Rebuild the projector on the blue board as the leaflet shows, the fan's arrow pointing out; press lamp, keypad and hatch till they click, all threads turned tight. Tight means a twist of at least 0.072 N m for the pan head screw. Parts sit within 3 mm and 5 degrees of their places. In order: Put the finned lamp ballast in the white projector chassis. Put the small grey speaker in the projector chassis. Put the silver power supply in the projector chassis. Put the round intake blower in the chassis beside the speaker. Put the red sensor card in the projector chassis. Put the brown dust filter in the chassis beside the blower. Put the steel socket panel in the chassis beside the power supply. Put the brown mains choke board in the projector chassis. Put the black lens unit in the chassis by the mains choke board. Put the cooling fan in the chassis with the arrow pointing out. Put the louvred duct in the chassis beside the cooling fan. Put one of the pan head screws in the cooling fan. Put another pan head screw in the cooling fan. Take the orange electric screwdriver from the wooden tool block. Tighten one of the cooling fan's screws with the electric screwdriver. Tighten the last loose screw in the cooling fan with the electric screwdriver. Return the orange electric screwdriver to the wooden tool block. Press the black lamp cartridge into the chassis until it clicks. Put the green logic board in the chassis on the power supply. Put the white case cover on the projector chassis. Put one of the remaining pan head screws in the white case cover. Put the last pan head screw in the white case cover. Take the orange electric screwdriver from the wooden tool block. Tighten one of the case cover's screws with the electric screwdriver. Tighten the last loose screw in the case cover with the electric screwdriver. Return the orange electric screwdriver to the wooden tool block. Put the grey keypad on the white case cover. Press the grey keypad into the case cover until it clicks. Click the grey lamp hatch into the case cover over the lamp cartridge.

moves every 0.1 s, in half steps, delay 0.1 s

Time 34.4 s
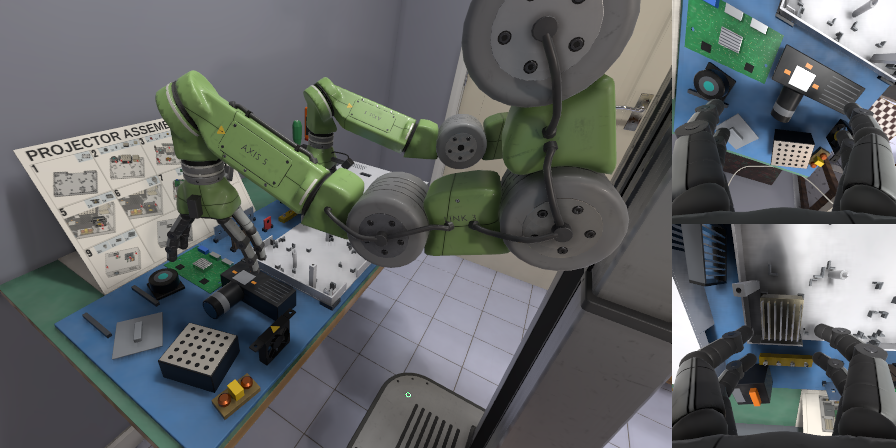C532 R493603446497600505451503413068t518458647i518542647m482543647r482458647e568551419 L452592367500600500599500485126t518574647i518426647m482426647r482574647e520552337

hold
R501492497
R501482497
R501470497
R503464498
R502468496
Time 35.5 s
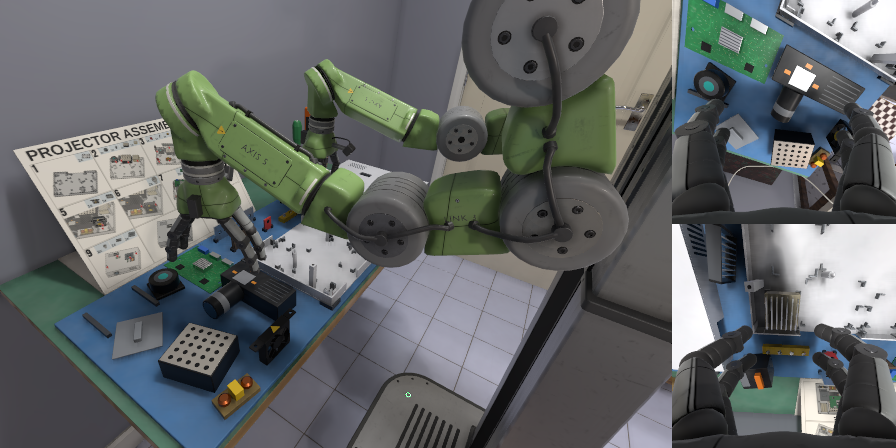C532 R493594446497600505451503413068t518458647i518542647m482543647r482458647e568547419 L452592367500600500599500485126t518574647i518426647m482426647r482574647e520552337

hold
hold
R502500499
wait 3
B499497500
B497487500
B493473500
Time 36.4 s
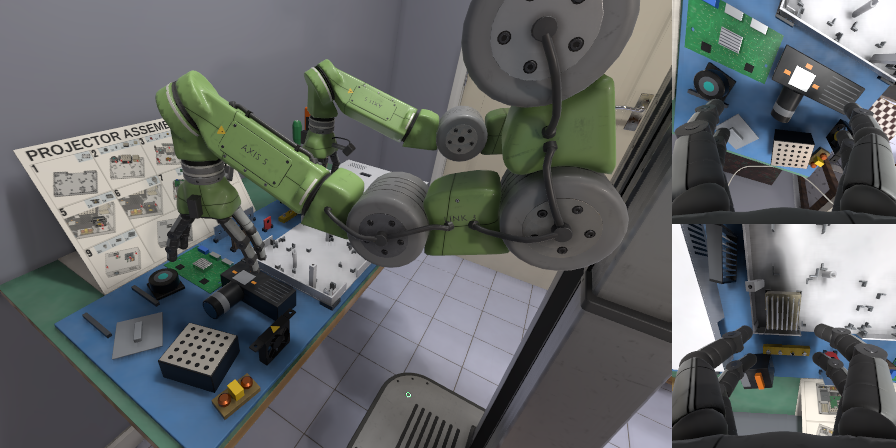C532 R493594446497600505451503413068t518458647i518542647m482543647r482458647e569547421 L452592368500600500599500485126t518574647i518426647m482426647r482574647e522552338

R507500503 B489460500
B486450500
B485444499
B485444499
B486448500
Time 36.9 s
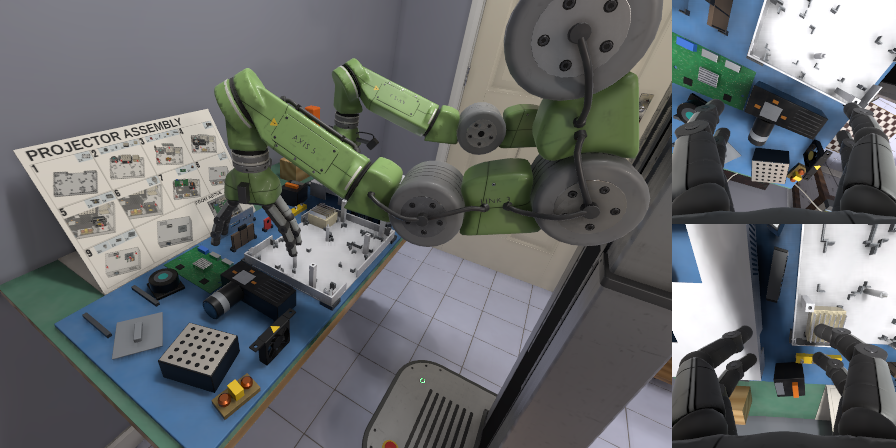C532 R513593463497600505451503413068t518458647i518542647m482543647r482458647e589547439 L472591384500600500599500485126t518574647i518426647m482426647r482574647e542552357

B488455500
B491465499
L497502495502500499500 B495478500
hold
L498500489
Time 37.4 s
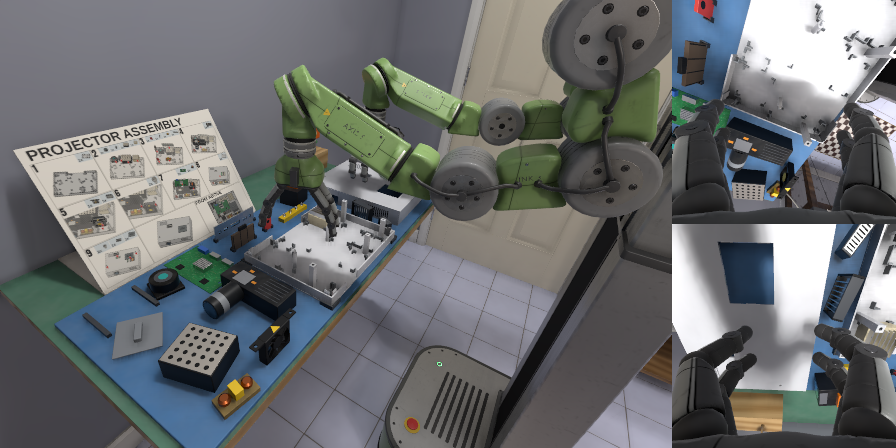C532 R527594477497600505451502413068t518458647i518542647m482543647r482458647e601547450 L486592399500600500599500485126t518574647i518426647m482426647r482574647e553552368

hold
hold
hold
hold
hold
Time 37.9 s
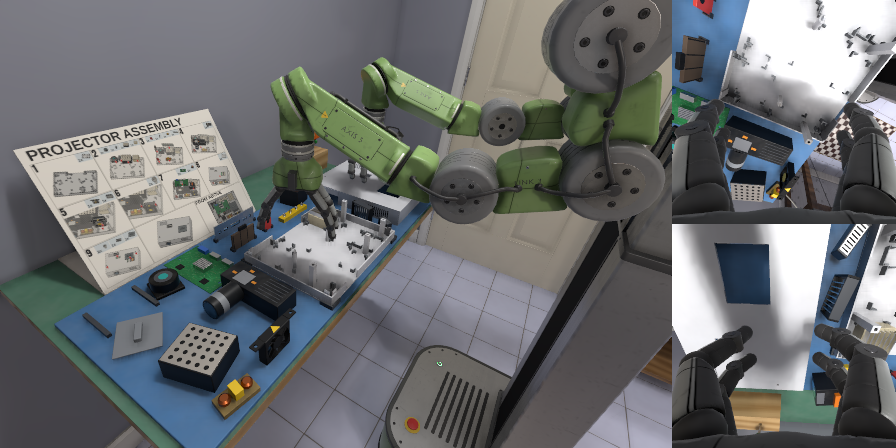C532 R526594476497600505451503413068t518458647i518542647m482543647r482458647e601547450 L485592397501600500599500485126t518574647i518426647m482426647r482574647e553552368

hold
hold
R503502491503490501500t500501500i500499500m500499500r500501500 L492500481
R510506482503476501500t500507500i500493500m500493500r500507500e507506496 L485498462e496492491
R516510466504456502500t500512500i500488500m500488500r500512500e529510483 L473498429
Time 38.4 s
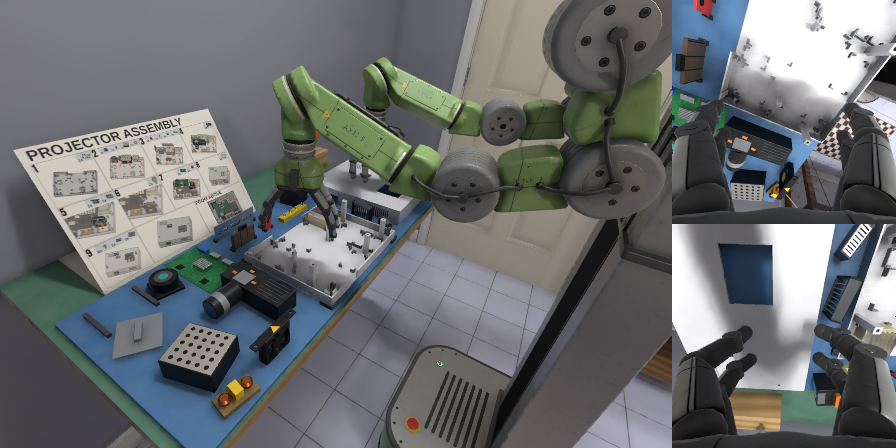C532 R527594475497600506456504410067t518459647i518541647m482542647r482458647e602548449 L484592395501600500599500485126t518574647i518426647m482426647r482574647e553551367

R521514452508438504500t500512500i500488500m500488500r500512500e541518478 L462498403e483492478
R526516445508426504500t500507500i500493500e549524477 L455498391e475492476
R525512443506422506500t500506498i500491498m500491498r500509498e552522480 L457498394e470494477
R523510444504422507500t500502500i500498500m500498500r500502500 L466498419e473502482
R526510445506422508500t500502500i500497500m500497500r500503500 L478498448
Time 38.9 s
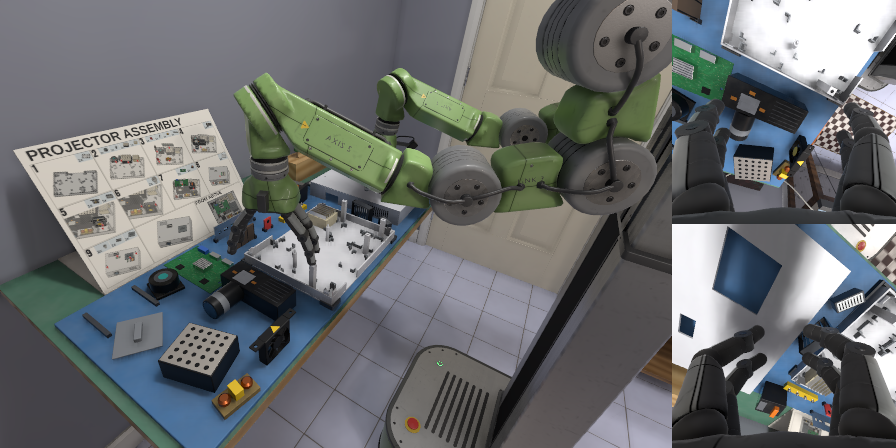C532 R532598462488599507516509402037t518473646i518526646m482527646r482473646e615553443 L474592370501600501599499485126t518574647i518426647m482426647r482574647e546549361

R526508445504422509500t500509498i500487497m500488497r500513497 L491498475
R527506446501422509500t500501500i500499500m500499500r500501500
R526506449500424507500m500502501
R523508451498430508500m500505502
R516506463497448507500
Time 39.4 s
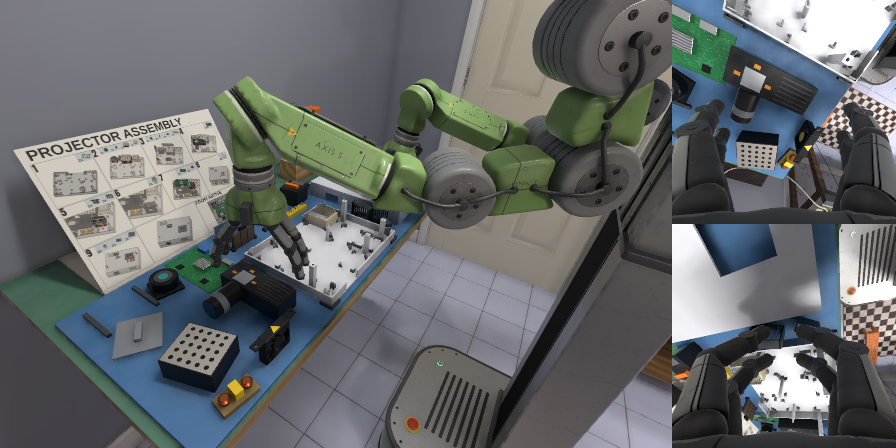C532 R538600447478598498576515437033t518475646i518524646m482525646r482476646e628554441 L471592365501600501599500485126t518574647i518426647m482426647r482574647e545550360

R511504476498468504500
R507502488499484503500
hold
R503500501e493518500
hold
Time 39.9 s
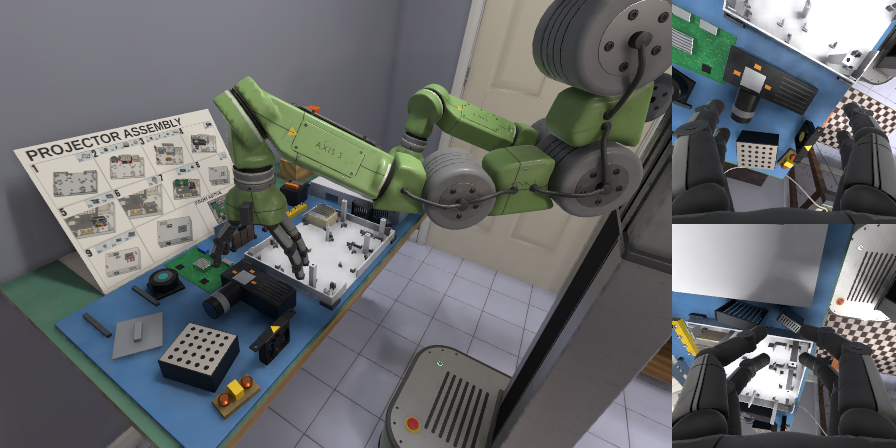C532 R540601442476597492587518454035t518475646i518525646m482525647r482475646e630555441 L471592365500600500599500485126t518574647i518426647m482426647r482574647e545550360

hold
hold
hold
L503496501
R504500502 L503496505
R505498504 L503496505
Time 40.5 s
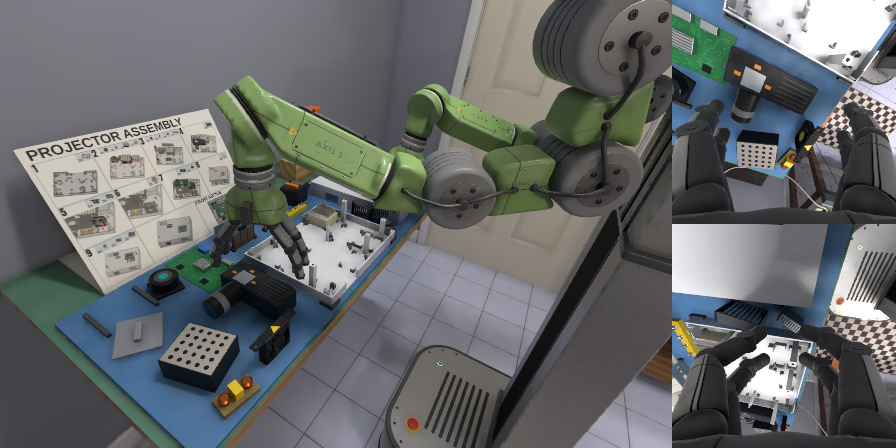C532 R540601442476597492587517454035t518475646i518525646m482525647r482475646e630556441 L471592366500600500599500485126t518574647i518426647m482426647r482574647e545550360

R502498503
hold
hold
R504508499500498500500
R504520499
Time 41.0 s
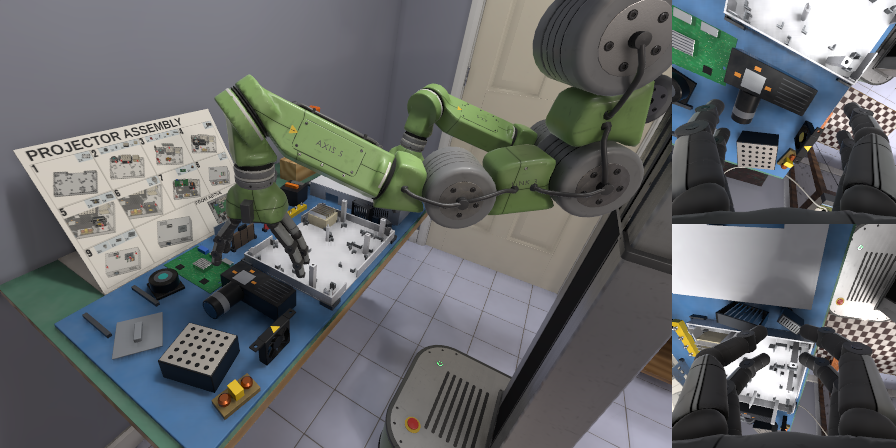C532 R540602443476597492587517455035t518475646i518525646m482525647r482475646e630556441 L471591366500600500599500485126t518574647i518426647m482426647r482574647e545549360

R503536498500498500500
R502548499500498500500
R503550501
R503542501
R503528501
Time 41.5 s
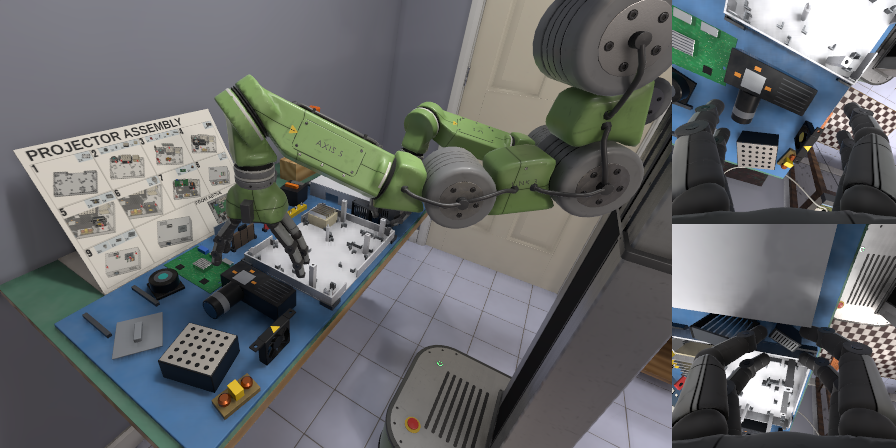C532 R540613443477597491588517456035t518475646i518525646m482525647r482475646e631560441 L471591366500600500599500485126t518574647i518426647m482426647r482574647e545549360

R502516499
hold
hold
hold
Rt500504500i500496500m500495500r500504500
hold
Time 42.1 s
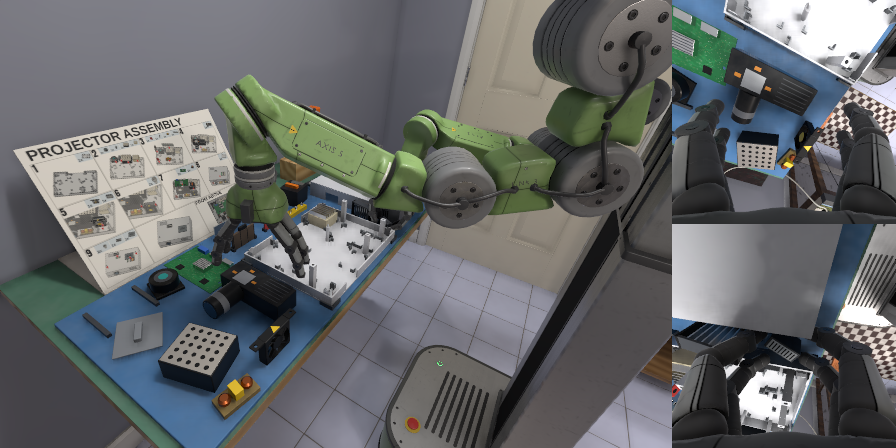C532 R540615442477597491588517456031t518477646i518524646m482523647r482476646e631560441 L471591366500600500599500485126t518574647i518426647m482426647r482574647e545549360

R503500501t500504500i500496500m500495500r500505500
Rt500504500i500496500m500495500r500505500
Rt500504500i500496500r500504500
Rt500502499i500496499m500496498r500503499
Rt500505498i500492497m500490496r500508497
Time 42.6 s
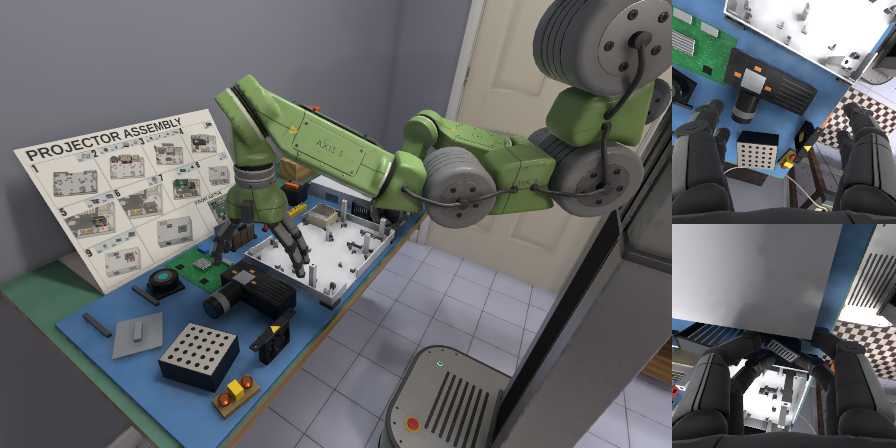C532 R540615442477597491588517456021t519480646i518518646m482518646r482482646e631560441 L471591366500600500599500485126t518574647i518426647m482426647r482574647e545549360

Rt500509496i500488495m500485494r500512495
Rm500487496
Rt499510497i500493498m500488496r500507498
hold
Rr500502500
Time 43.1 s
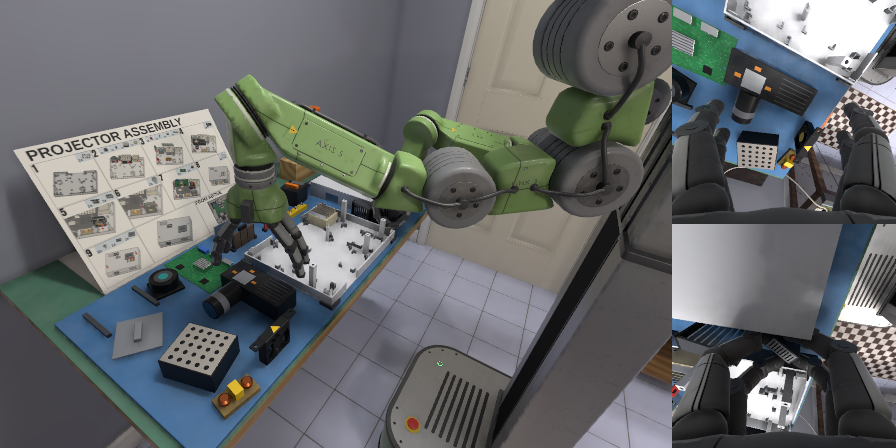C532 R540615442477597491588517456007t519482646i518506642m482517646r482493642e631560441 L471591366500600500599500485126t518574647i518426647m482426647r482574647e545549360

hold
hold
R503486501t499507498i500501501r500501500
R503470501i500502501m500489497r500499500
R500446500i500503501m500490497
R495428496498498501500t499506498i500503501m500491497r500499500
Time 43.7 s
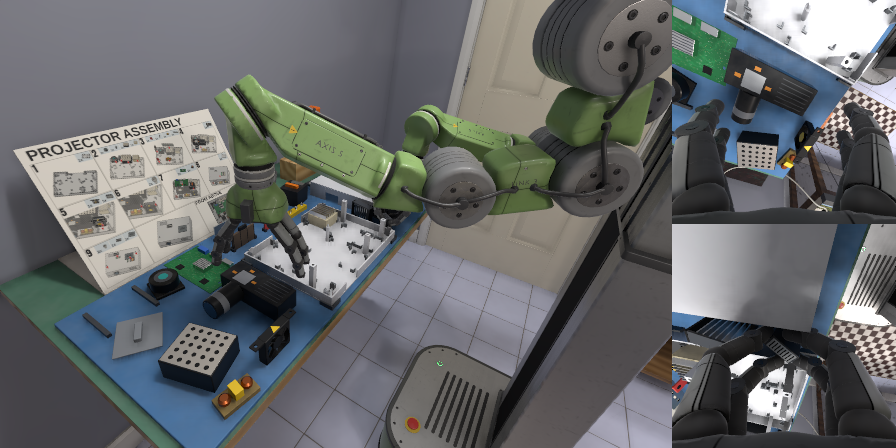C532 R540609443477597491588517456009t519482646i518507642m482517646r482492643e631559441 L471591366500600500599500485126t518574647i518426647m482426647r482574647e545549360

R476430489500492500500t499505498i500503501m500493498r500498501
R454444480499484498500i500503501r500497501
R423466467499476498500t499505498m501493498
R399486459500470500500m501492497r500499500
R388496454500466500500t499507497i500498499m501490496r500502499
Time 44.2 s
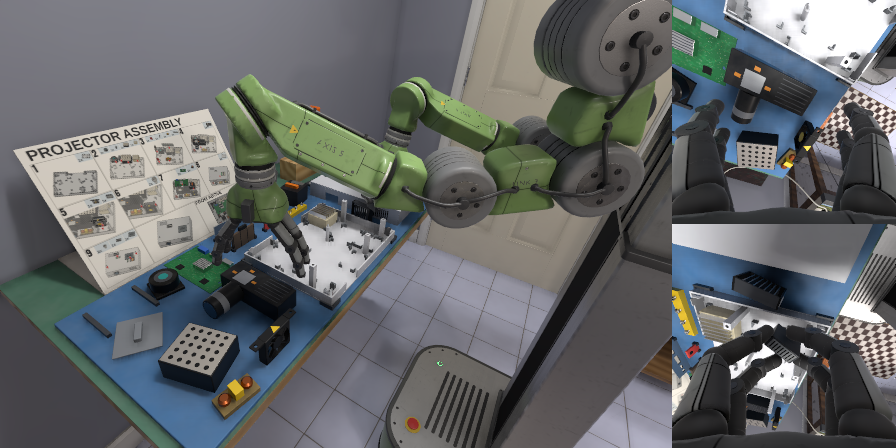C532 R524598436479597487594516471013t519482646i518510644m482517646r482489644e612554441 L472591366500600500599500485126t518574647i518426647m482426647r482574647e545549360

R385500453501464502500t499508497i500496498m501488495r500504498
R387502452499464503500t499509497i500495498m501487495r500505498
R389506451499466503500m501487496
R390514453499466503500m501487496
R392524456498468504500m501487496
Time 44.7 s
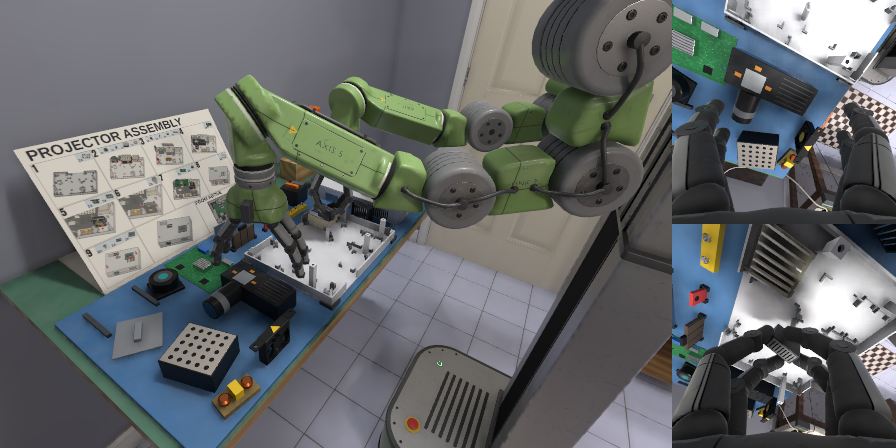C532 R494600423486597482599515503007t519483646i518506642m482517646r482493642e579545438 L471591366500600500599500485126t518574647i518426647m482426647r482574647e546549360

R403534461499472506500t499507498i500501501m501488496r500500501
R420540469499476506500t499506498i500503501m501490496r500499501
R451534480501484504500i500504502m501491497r500498501
R479522490t499505499i500504502m501493498r500497501
R495512496t499504499i500504502m501494498r500497501
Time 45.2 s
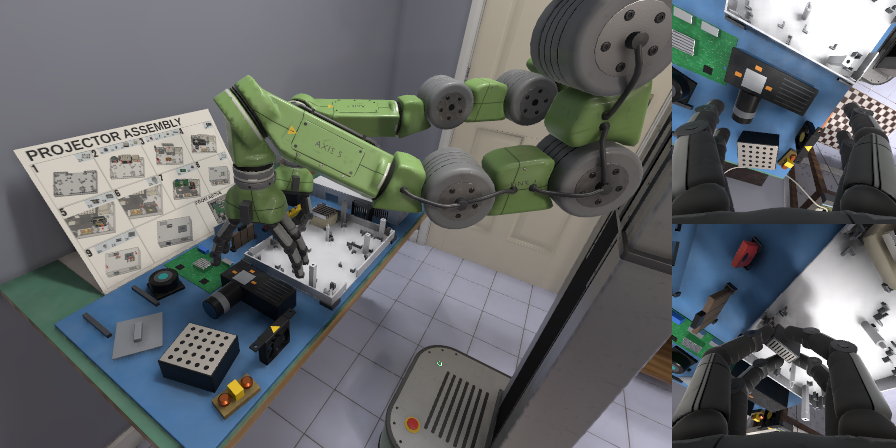C532 R476608415489597479597515521011t519482646i518509643m482517647r482491643e559535435 L471592366500600500599500485126t518574647i518426647m482426647r482574647e546549360

R502502499498500504500m501494498r500497501
Rt500504498i500503500m501495498
R504500502t500503499i500503501m501496499r500497501
R501500502m501495499
R503502501501502502500t499506498i500497499m501491497r500502499
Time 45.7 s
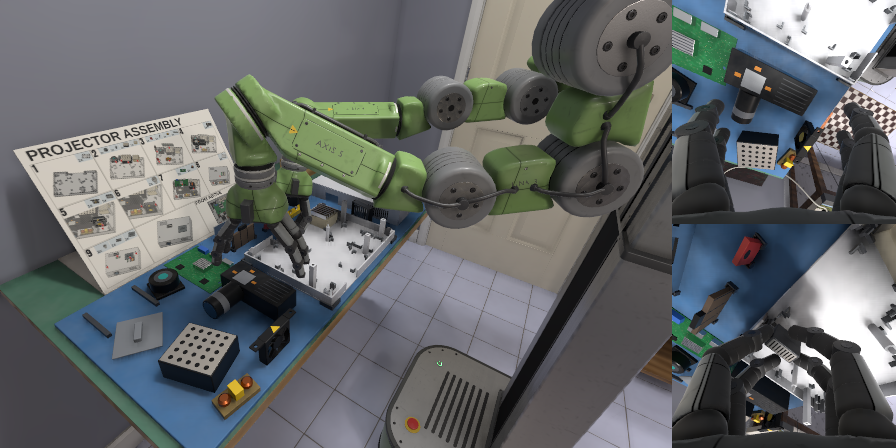C532 R475609415488597478596517521016t519481646i518513645m482518647r482487645e559535435 L471591366500600500599500485126t518574647i518426647m482426647r482574647e546549360

R504504502503504501500t499507497i500494498m501489496r500505498
R506512501503506501500t499509497i500493498m501488496r500507498
R504516502503508501500i500496499m501488496r500504499
R504518502t499508498m501489497
R504514502t499506499i500502501m501491497r500499501
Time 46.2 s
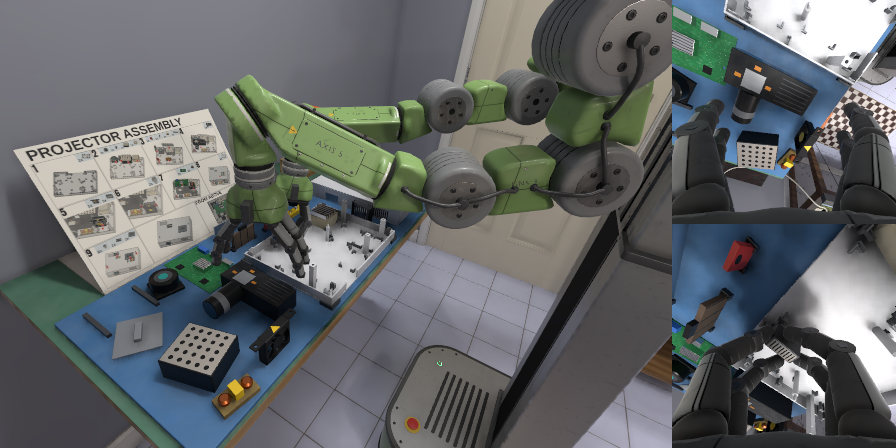C532 R475613416487597481597517517008t519483646i518507643m482517647r482492643e560537434 L471591366500600500599500485126t518574647i518426647m482426647r482574647e546549360

R504512502t499504499i500504502m501493498r500496502
R503506501t499503499i500506502m501494498r500495502
R503502501i500506502m501495499r500495502
Rt500502499m501496499r500496501
Ri500503501m501496499r500497501
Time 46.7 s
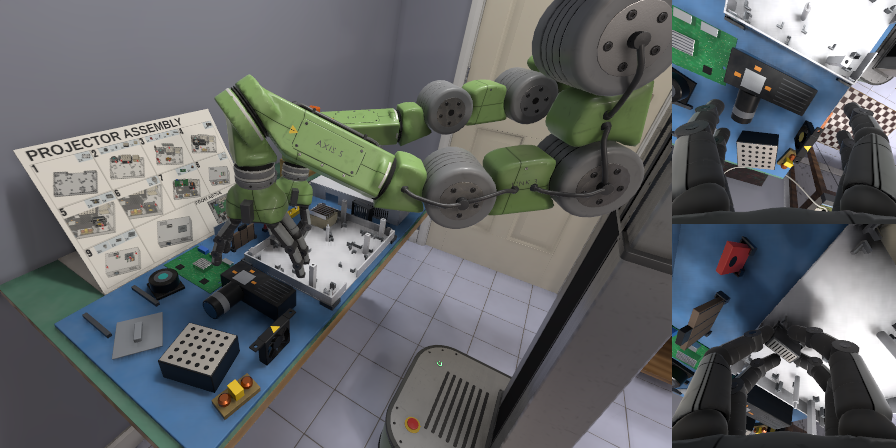C532 R475614416486597481597517517018t519482647i518515646m482518647r482485646e559537434 L471591366500600500599500485126t518574647i518426647m482426647r482574647e546549360

Rt500501500i500503501m501497499r500497501
Ri500501500m501498499r500499500
Rm500499500
Rt500499500i500499500m500500501r500501500
Ri500501500m500501500r500499500
Rt500498500i500502500m500502500r500498500
Rt500497500i500503500m500502500r500497500
Rt500494500i500507500m500506500r500493500
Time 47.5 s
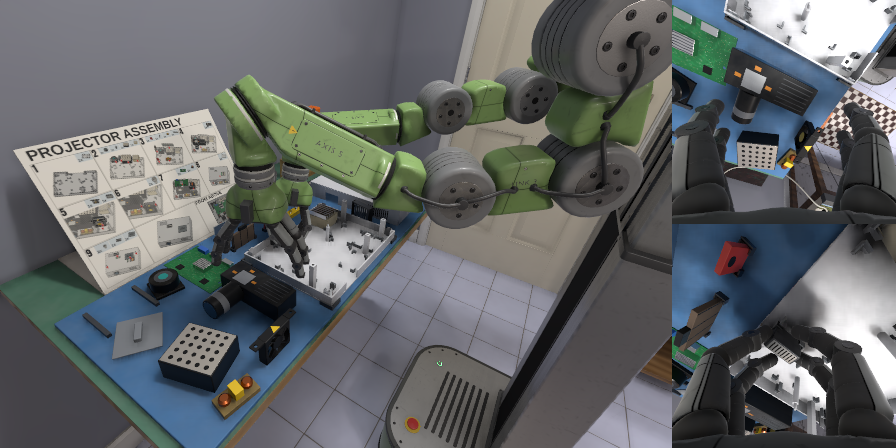C532 R475615416487597481597517517022t519480647i518517646m482521647r482483646e559537434 L471591366500600500599500485126t518574647i518426647m482426647r482574647e546549360

Rt500492499i500507500m500506499r500492500
Rt500492500i500506500m500504499
Rt499492501m500501500r500496501
Rt499492502i500502501
hold
R502494499t500492502
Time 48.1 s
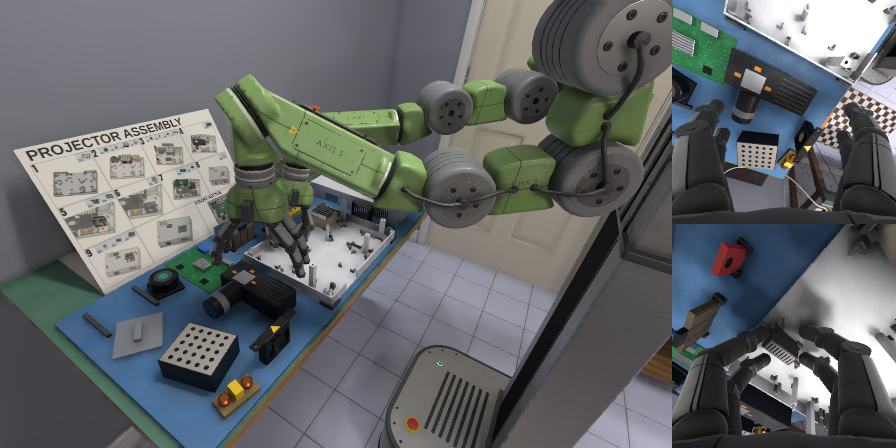C532 R476615416487597481597516516032t518476645i518524646m482526647r482475647e560538435 L471591366500600500599500485126t518574647i518426647m482426647r482574647e546549360

R502492499
R499492498t500492502
hold
Rt500492502
hold
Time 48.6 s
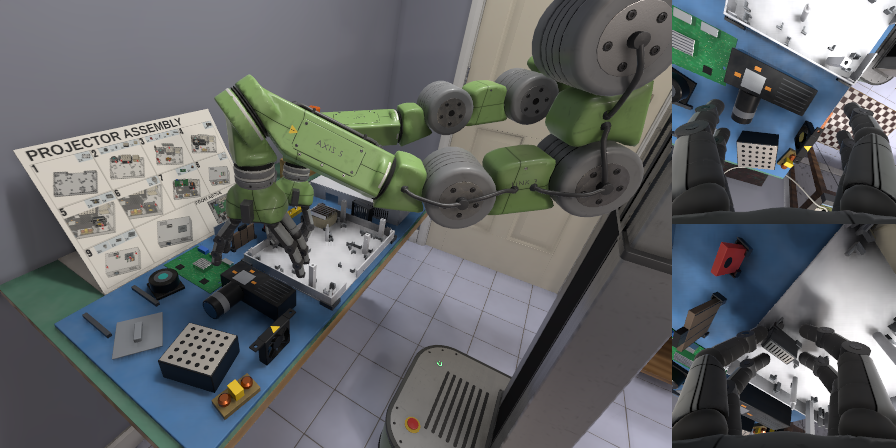C532 R476614416487597481597516516034t518475646i518525647m482525647r482475647e560538434 L472591366500600500599500485126t518574647i518426647m482426647r482574647e546549360

hold
R499488498t500491502
R499480498
R497462499t500492501
R500452500
R503454501500500500500t500503500
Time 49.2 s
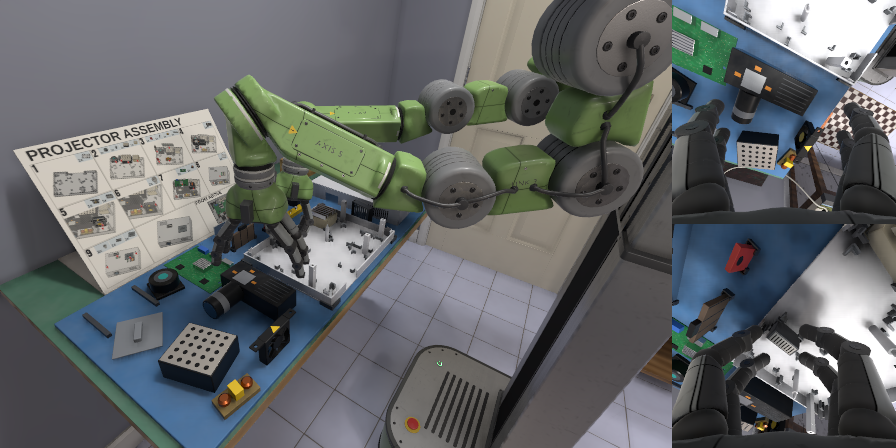C532 R475608416486597481597517517042t518467648i518525647m482525647r482475647e561536434 L471591365501600500599500485126t518574647i518426647m482426647r482574647e546549360

R504464502t500507499
R506480501t500507499
Rt500504499 L503498501
R503498501
hold
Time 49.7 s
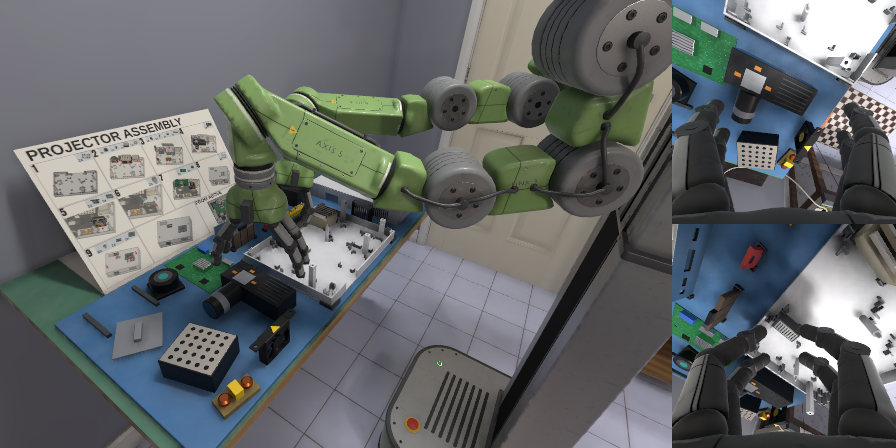C532 R476603416487597481597517516034t518474647i518525647m482525647r482475647e561535435 L471591366500600500599500485126t518574647i518426647m482426647r482574647e546549360

R504498502 L502498499500502500500t500497500i500503500m500503500r500497500
R513494513 L498502494500512500500t500492500i500509500m500509500r500491500
R526490526502500499500 L492508484498524501500t500488500i500512500m500512500r500488500
R546484549503500498500 L481514472498546501500t500490500i500511500m500511500r500489500
R565478570505500497500 L471518459500566500500t500492500i500510500m500510500r500490500
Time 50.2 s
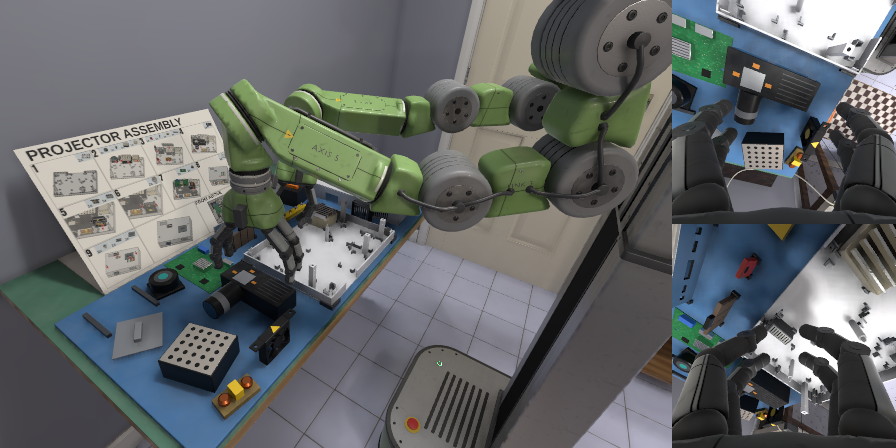C532 R480602422487598483597516517034t518475647i518525647m482525647r482475647e566538437 L469594362501600500594499466107t518562647i518438647m482438647r482562647e543551359

R576478582504498495500 L466518453501576502500t500494500i500504500m500504500r500496500
R579478587506498494500 L465514451499580503500t500495500i500504500m500504500r500496500
R580480589506498494500 L464510449499582503500t500498501i500512501m500512501r500488501
R581482590506500494500 L464508449499582503500t500504500i500501500m500501500r500499500
R581486590506500494500 L464506449499582503500t500500499i500501500m500501500r500499500
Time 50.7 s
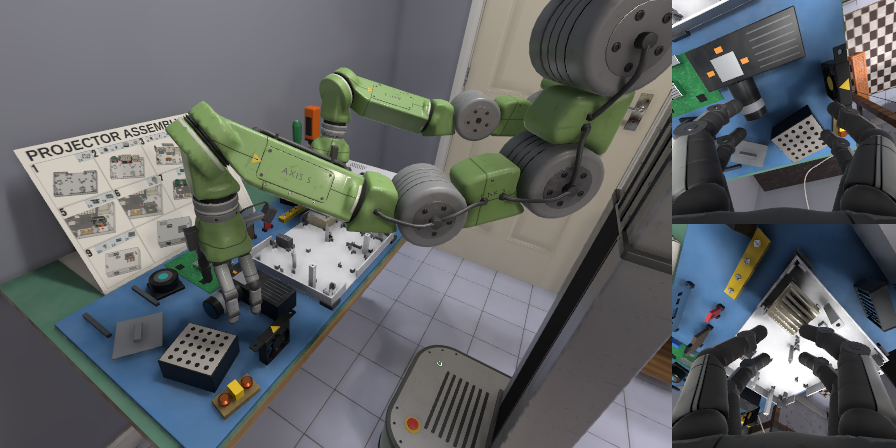C532 R503596447490599487598512518034t518475647i518525647m482525647r482475647e584543445 L458598347501600500540500408094t518558647i518448647m482448647r482552647e533555355

R581488590507498493500 L464504449498582501500t500498499i500496499m500496499r500504499
R582492592507498493500 L465502451498578501500
R582494592506500494500 L468500454499574503500t500499500
R584494591506500494500 L477500465499556503500
R584494591507498493500 L487498477499536503500
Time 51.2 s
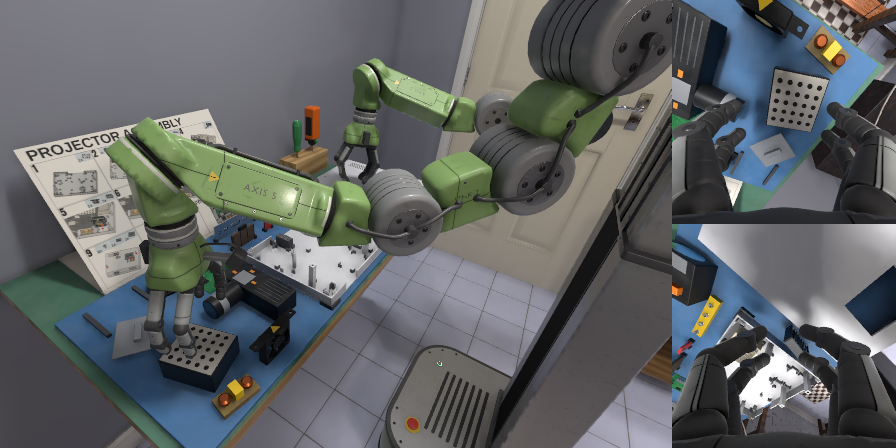C532 R522594469493599492598509519034t518475647i518525647m482525647r482475647e599544451 L450599336501600500482501402093t518555647i518445647m482445647r482555647e523555349

R582494592507498493500 L496498491499518503500
R582494592506500494500
R582494592506500494500
R581496590506498494500e513492508 Le498508501
R579496587506498494500
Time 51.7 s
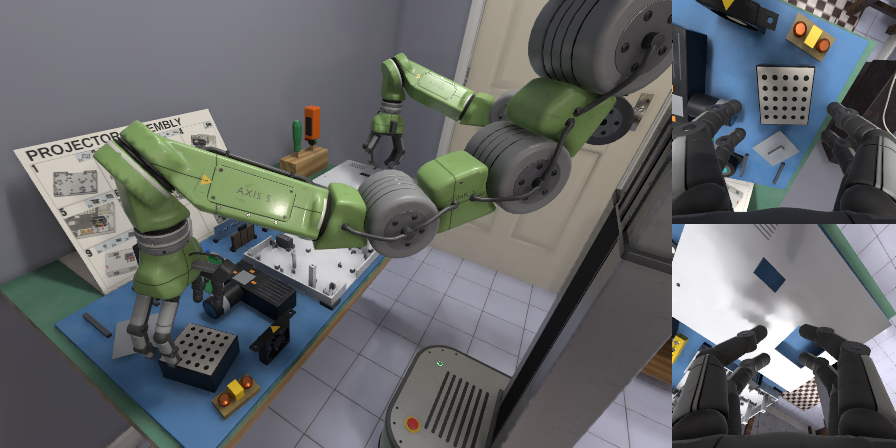C532 R543592493497600496598503520034t518475647i518525647m482525647r482475647e609542454 L449599335500600500474500404094t518555647i518445647m482445647r482555647e523556348

R573494581507500496500
R557496561507500496500
R537498538
R519500518
hold
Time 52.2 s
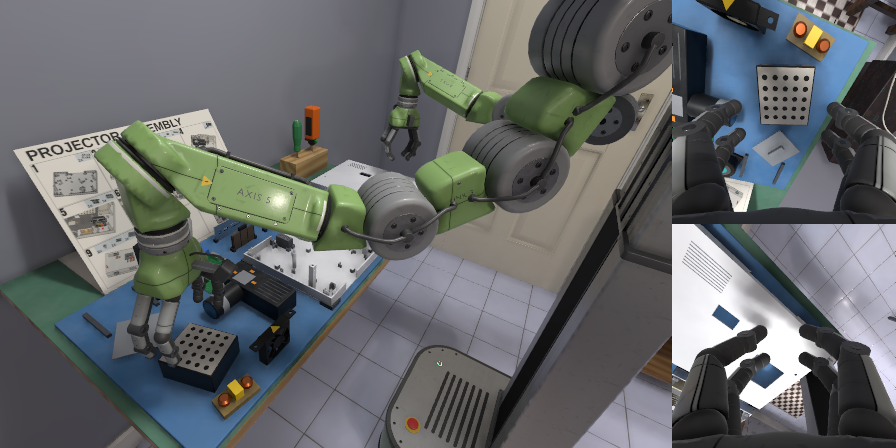C532 R556592507500600500598500520034t518475647i518525647m482525647r482475647e613543456 L449599335500600500474500403094t518555647i518445647m482445647r482555647e522556348

hold
hold
L502506499
L502516499
L502530499
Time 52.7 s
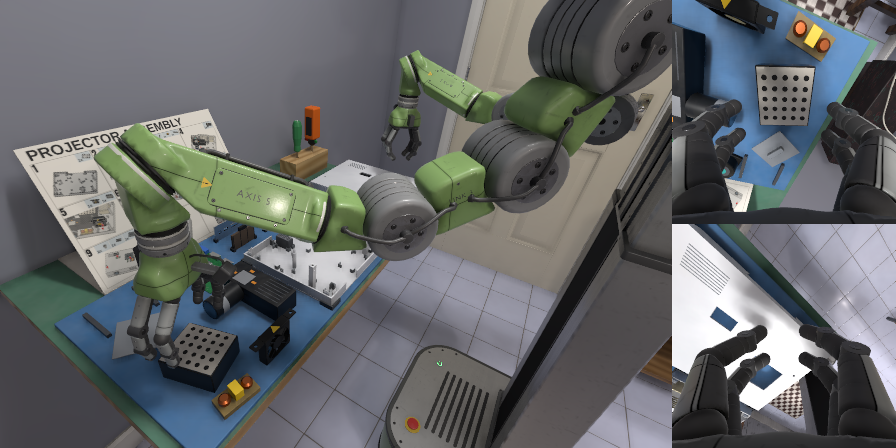C532 R556592507500600500598500520034t518475647i518525647m482525647r482475647e612543456 L449602335500600500474500403094t518555647i518445647m482445647r482555647e523557348

L502542499
L503544501
L503538501
L503524501
L503512501
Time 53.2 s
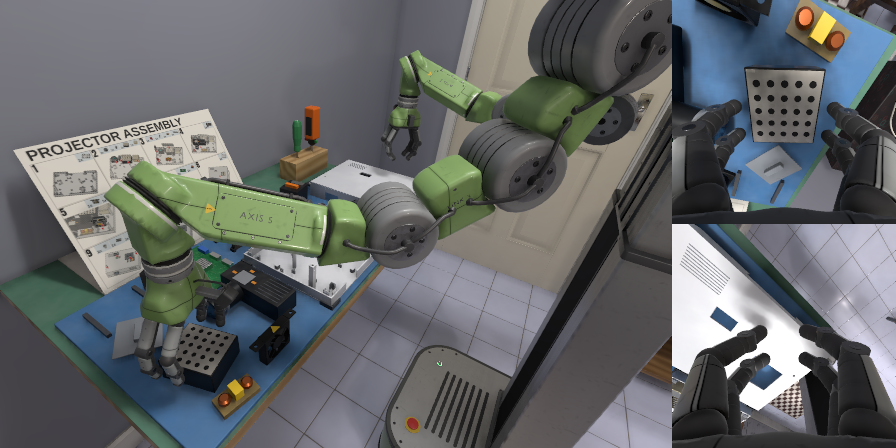C532 R556592507500600500598500520034t518475647i518525647m482525647r482475647e612543456 L449612335500600500474500403094t518555647i518445647m482445647r482555647e524560349

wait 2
L503498501
hold
Lt500496500i500503500m500503500r500497500
Lt500491500i500509500m500509500r500491500
Lt500494500i500501500m500501500r500499500
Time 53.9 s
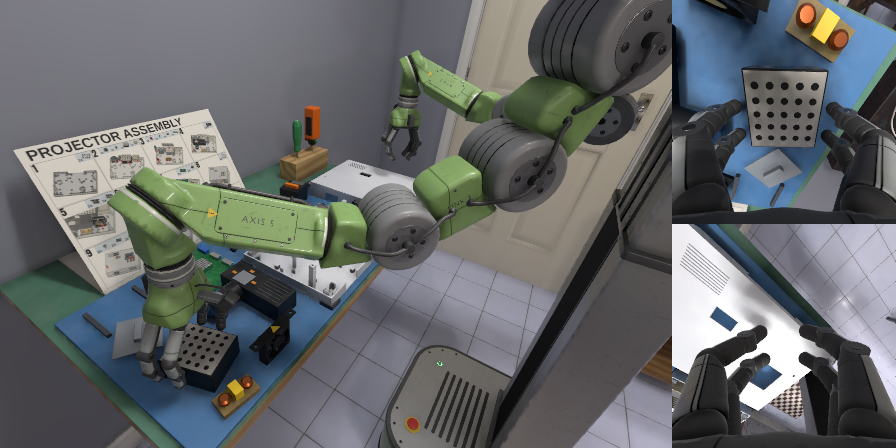C532 R556592507500600500598500520034t518475647i518525647m482525647r482475647e612543456 L449612335500600500474500403083t518549647i518450647m482450647r482550647e524560349

Lt500493500i500511500m500511500r500489500
Lt500503500i500502500m500502500r500498500
Lt500501500i500505500m500505500r500495500
Lt500499500i500499500m500499500r500499500
Lt500496500i500501500m500501500r500499500
